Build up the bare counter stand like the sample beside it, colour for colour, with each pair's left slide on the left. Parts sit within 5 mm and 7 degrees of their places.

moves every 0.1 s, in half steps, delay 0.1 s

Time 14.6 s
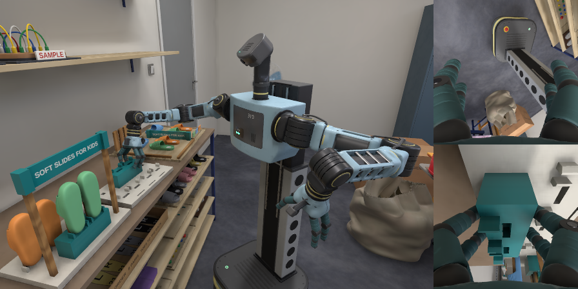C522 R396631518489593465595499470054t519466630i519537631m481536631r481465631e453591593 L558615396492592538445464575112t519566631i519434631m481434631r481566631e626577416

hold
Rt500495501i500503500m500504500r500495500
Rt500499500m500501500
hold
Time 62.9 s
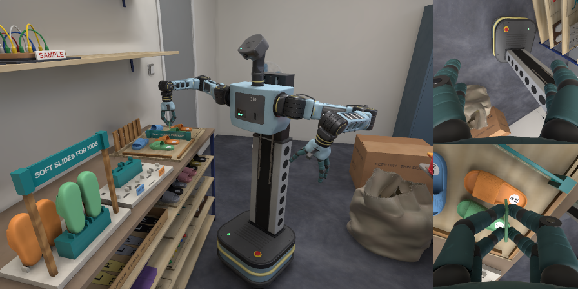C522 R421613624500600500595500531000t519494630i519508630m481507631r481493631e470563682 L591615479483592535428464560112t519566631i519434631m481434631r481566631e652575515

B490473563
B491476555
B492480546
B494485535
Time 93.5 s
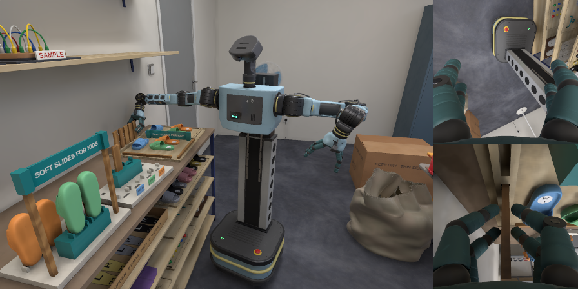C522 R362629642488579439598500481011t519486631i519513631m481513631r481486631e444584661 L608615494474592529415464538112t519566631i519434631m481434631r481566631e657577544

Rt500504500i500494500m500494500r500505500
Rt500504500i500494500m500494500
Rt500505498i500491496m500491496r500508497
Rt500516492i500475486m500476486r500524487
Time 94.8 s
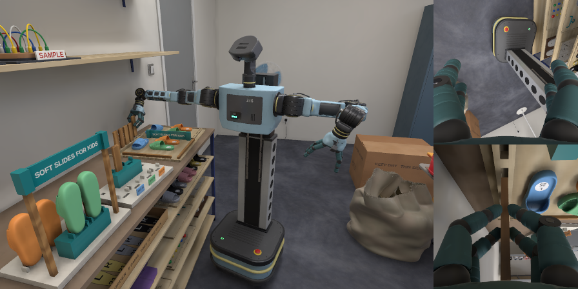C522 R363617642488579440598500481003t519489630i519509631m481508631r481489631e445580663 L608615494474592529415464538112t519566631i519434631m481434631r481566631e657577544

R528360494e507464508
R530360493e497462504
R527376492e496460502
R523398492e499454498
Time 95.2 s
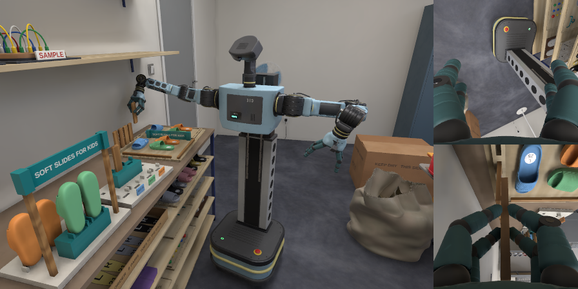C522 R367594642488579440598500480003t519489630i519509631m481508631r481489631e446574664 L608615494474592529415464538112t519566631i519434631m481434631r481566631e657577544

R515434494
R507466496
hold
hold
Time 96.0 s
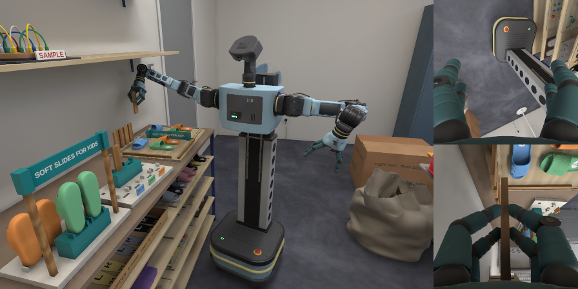C522 R370583641488579440598500481003t519489630i519509631m481508631r481489631e446569664 L608615494474592529415464538112t519566631i519434631m481434631r481566631e657577544

B512510464
B517513448
B521515440
B521516439
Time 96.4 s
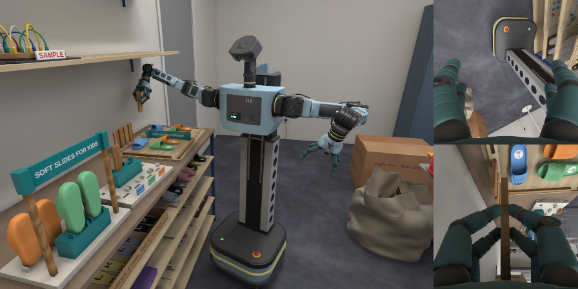C522 R376583652483579441596500472003t519489630i519509631m481508631r481489631e454569668 L599615483477592531419464546112t519566631i519434631m481434631r481566631e653577528

B519514446
B514510460
B507505478
hold
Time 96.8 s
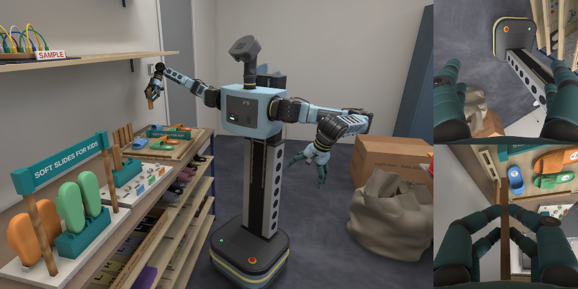C522 R388583667474579445590500457003t519490630i519509631m481508631r481489631e467569672 L582615465482592535427464558112t519566631i519434631m481434631r481566631e642577502

hold
hold
hold
Rt500525485
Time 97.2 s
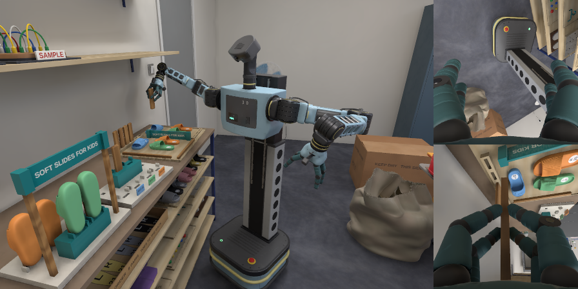C522 R389583670473579445590500456003t519490630i519509631m481508631r481489631e468569672 L580615466483592535428464559112t519566631i519434631m481434631r481566631e641577501

hold
hold
hold
R502500467500498500500
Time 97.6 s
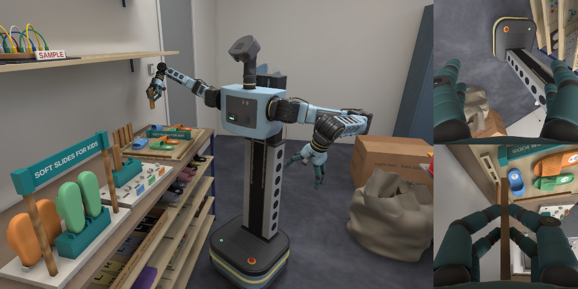C522 R388583669473579445590500456003t519489630i519509631m481508631r481489631e468569672 L580615465483592535428464559112t519566631i519434631m481434631r481566631e641577501

R504500432
R506502394500496500500
R509502372
R509504358500496500500
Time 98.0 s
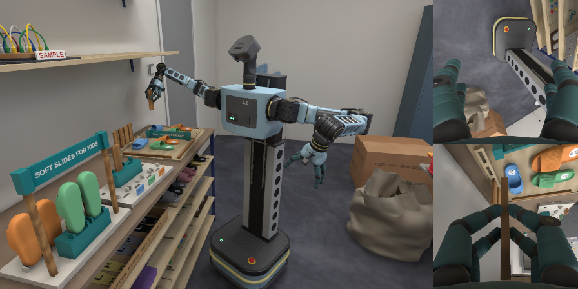C522 R389583661473579445590500457003t519489630i519509631m481508631r481489631e471571673 L580615465483592535428464559112t519566631i519434631m481434631r481566631e641577501

R510506353498496501500e508514502
R508506352498496501500e497512499 Le501506502
R509506354497496499500e486506496
R509506354497496499500e478498494
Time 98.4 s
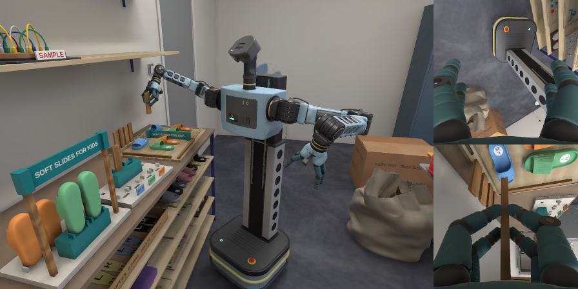C522 R390585634474579445591500459003t519489630i519509631m481508631r481489631e472573674 L580615465483592535428464559112t519566631i519434631m481434631r481566631e641578501

R510508353497496499500e470496491 Le500494500
R509508351498496501500e464494488
R509508351498496501500e454490482
R509510354498496501500e445488478
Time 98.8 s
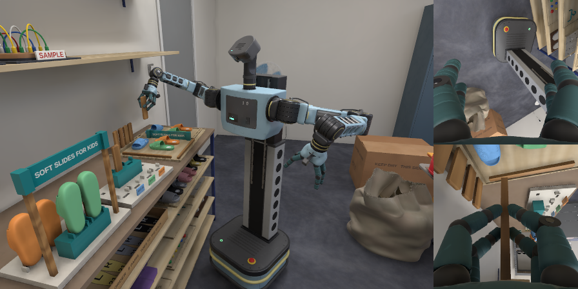C522 R392586610476579444592500460003t519489630i519509631m481508631r481489631e467572672 L580615465483592535428464559112t519566631i519434631m481434631r481566631e641577501

R509510354498496501500e436490471
R509510354498496501500
R509512354498496501500
R509514354498496501500
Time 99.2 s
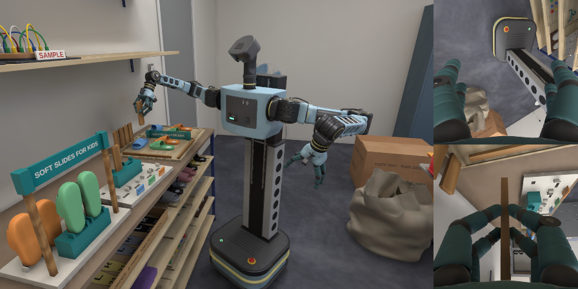C522 R393588586477579444593500462003t519489630i519509631m481508631r481489631e455570666 L580615465483592535428464559112t519566631i519434631m481434631r481566631e641577501

R509514354498496501500
R510516353498496501500
R510516353498496501500
R509520354497496499500
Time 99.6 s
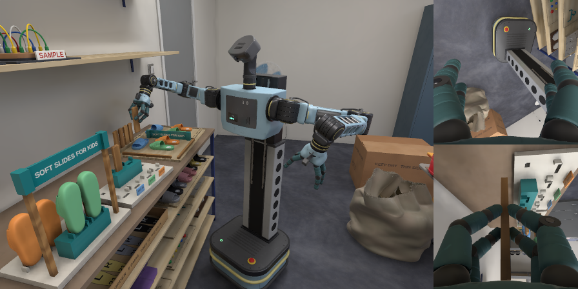C522 R394591561478579443593500464003t519489630i519509631m481508631r481489631e441569654 L580615465483592535428464559112t519566631i519434631m481434631r481566631e641577501

R509522354497496499500
R510526356498496501500
R509532358e442506390 Le499500498
R509544367498496501500
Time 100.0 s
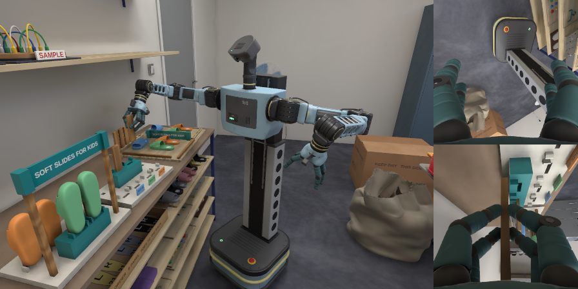C522 R395595537480579443594500467003t519489630i519509631m481508631r481489631e429570637 L580615465483592535428464559112t519566631i519434631m481434631r481566631e641577501

R508558382
R506568419
R505572459
R502552487
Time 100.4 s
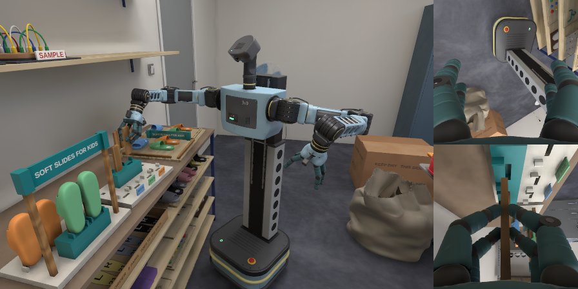C522 R396603520481579442595500468003t519489630i519509631m481508631r481489631e425572625 L580615465483592535428464559112t519566631i519434631m481434631r481566631e641577501

R502530499
hold
hold
hold
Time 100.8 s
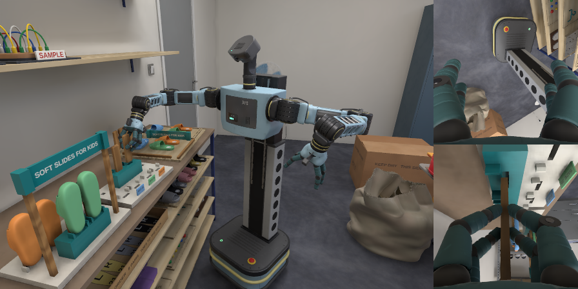C522 R397610518481579442595500468003t519489630i519509631m481508631r481489631e425574624 L580615465483592535428464559112t519566631i519434631m481434631r481566631e641577501

R501498502
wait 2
R500498504
hold
R502498504
R502498504
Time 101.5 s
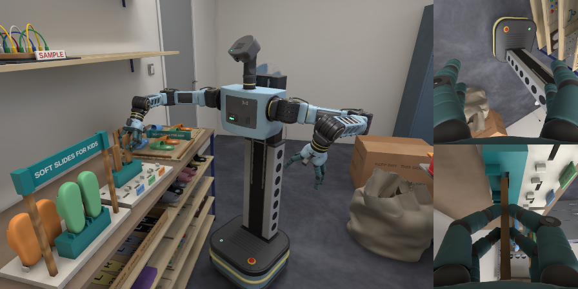C522 R397610518481579442595500468003t519489630i519509631m481508631r481489631e425574625 L580615465483592535428464559112t519566631i519434631m481434631r481566631e641577501

Rt500524486m500462469r500539469
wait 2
R501500502
R502502499497502499500
R502506499
R503510501497502499500
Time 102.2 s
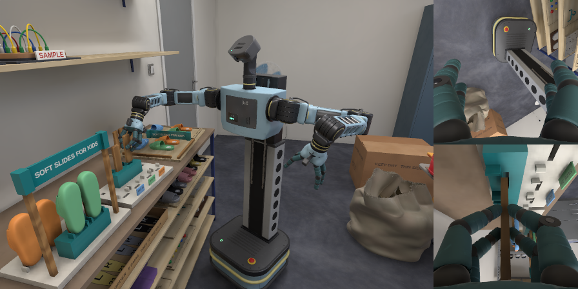C522 R397610518480579442595500468003t519489630i519508631m481508631r481489630e425574625 L580615465483592535428464559112t519566631i519434631m481434631r481566631e641577501

R501512502
R501514502
R501514502
R501514502
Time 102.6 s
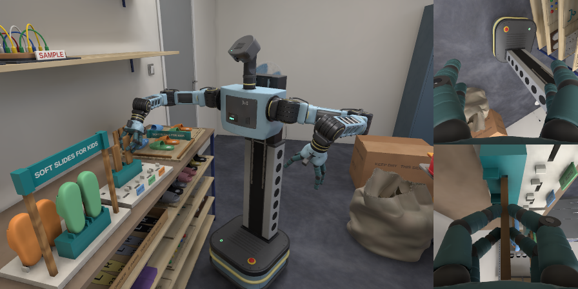C522 R397612518480578441594499467003t519489630i519508631m481508631r481489630e425575625 L580615465483592535428464559112t519566631i519434631m481434631r481566631e641577501

R501514502
R501514502
R499514503
R501514502
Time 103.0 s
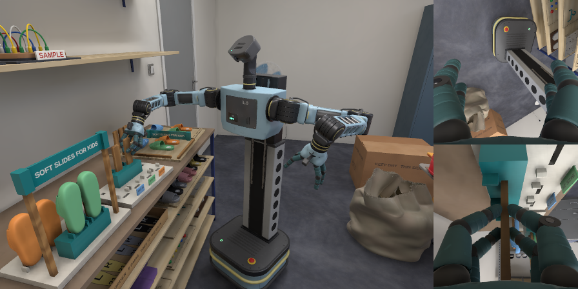C522 R397614518480578441594499467003t519489630i519508631m481508631r481489630e425575625 L580615465483592535428464559112t519566631i519434631m481434631r481566631e641577501

R501512502
R501510502
hold
hold
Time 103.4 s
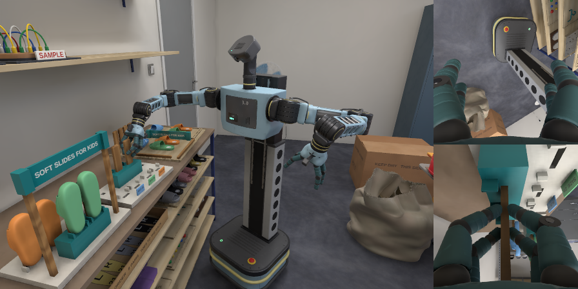C522 R397617518480578441594499467003t519489630i519508631m481508631r481489630e425576625 L580615465483592535428464559112t519566631i519434631m481434631r481566631e641577501

hold
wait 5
R501502502
R501506502
R501510502
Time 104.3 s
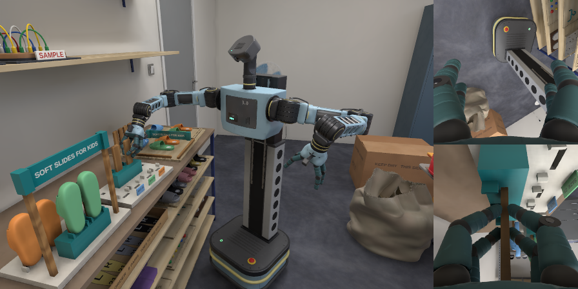C522 R397617518480578441594499467003t519489630i519508631m481508631r481489630e425576625 L580615465483592535428464559112t519566631i519434631m481434631r481566631e641577501

R499512503
R499512503
hold
R499500503
